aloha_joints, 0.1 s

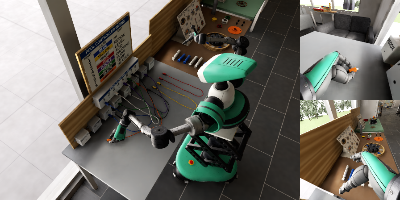R joints 149 86 -111 133 -128 103 -42, 495 -399 264, 70 1 -71, 1 -100 0, 96, tips 15 -12 123, 21 106 124, 4 106 125, -13 107 122, -28 104 102. L joints 115 60 -125 89 -131 90 -5, 579 522 15, 53 36 -77, 57 -82 0, 1, tips 15 -35 123, 16 -59 124, 6 -44 68, -10 -41 60, -21 -41 55. Torso joints 160. Base. Camera -14 975 1353, 32 -52 -79, -85 -53 0
[2.014, 1.056, -2.174, 1.562, -2.293, 1.564, -0.081, 0.01, 0.015, -0.035, 0.123, 0.016, -0.059, 0.124, 0.006, -0.044, 0.068, -0.010, -0.041, 0.060, -0.021, -0.041, 0.055, 2.601, 1.508, -1.941, 2.313, -2.241, 1.793, -0.726, 1.00, 0.015, -0.012, 0.123, 0.021, 0.106, 0.124, 0.004, 0.106, 0.125, -0.013, 0.107, 0.122, -0.028, 0.104, 0.102, 0.160, 0.000, 0.000, 0.000]

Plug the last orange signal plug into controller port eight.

[2.014, 1.056, -2.174, 1.561, -2.293, 1.564, -0.081, 0.00, 0.017, -0.047, 0.119, 0.018, -0.048, 0.120, 0.006, -0.044, 0.065, -0.010, -0.042, 0.057, -0.021, -0.041, 0.053, 2.601, 1.508, -1.941, 2.313, -2.241, 1.793, -0.725, 1.00, 0.015, -0.012, 0.123, 0.021, 0.106, 0.124, 0.004, 0.106, 0.125, -0.013, 0.107, 0.122, -0.028, 0.104, 0.102, 0.160, 0.000, 0.000, 0.000]
